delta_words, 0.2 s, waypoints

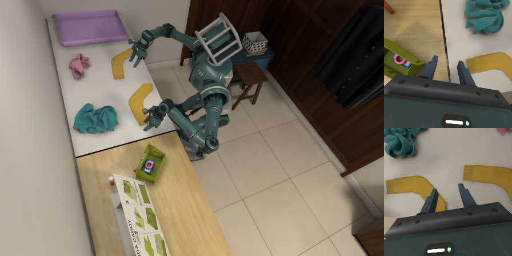R -202 1110 1224, -42 86 -28, -56 0 83, 50. L -64 1118 742, -48 87 -5, -10 0 100, 48. Base. Camera 1300, 15 82 55, 98 -18 0

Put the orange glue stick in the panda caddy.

R left 1 down 1 tipaway 0 L down 1 tipaway 0 B542476470
